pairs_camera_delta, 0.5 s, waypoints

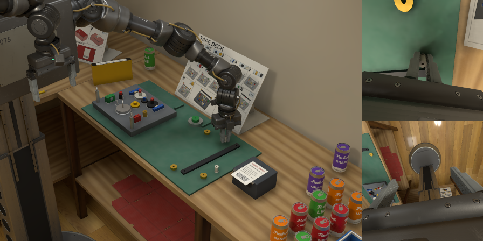R -358 -89 1534, 0 82 57, -72 40 -57, 110. L 178 75 2180, 0 82 58, 94 -19 27, 14. Base. Camera 1335, 0 -82 -57

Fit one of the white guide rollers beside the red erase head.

R: position x=-1 y=-1 z=+0 | L: position x=-179 y=-85 z=+27 rotation rx=-0.4 ry=+0.0 rz=+0.0 grip=-14 | base forward=+0 left=+0 turn_left=+0.0
